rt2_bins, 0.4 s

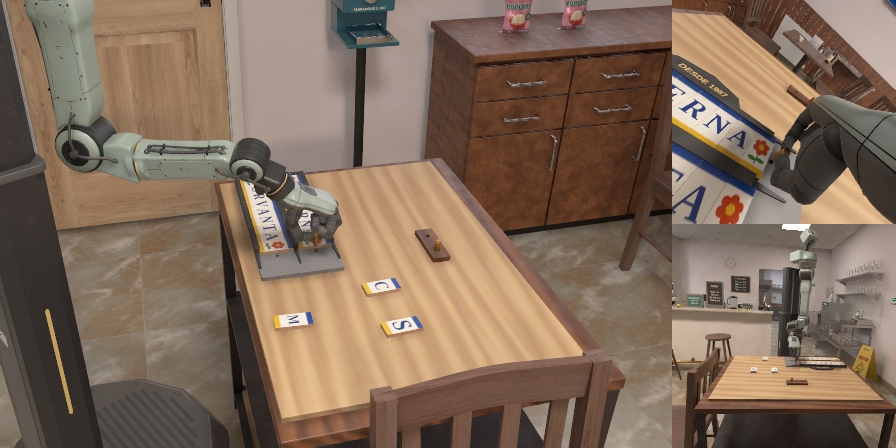R 418 -306 56, 6 -3 -100, 88 -46 7, 1, tips 23 41 129, 24 68 131, 8 54 74, -14 52 66. Base. Camera -478 -1356 944, 57 63 -52, 75 -67 1

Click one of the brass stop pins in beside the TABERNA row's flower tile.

0 128 128 119 128 128 128 255 128 128 128 128 128 128 128 128 128 128 128 128 128 128 128
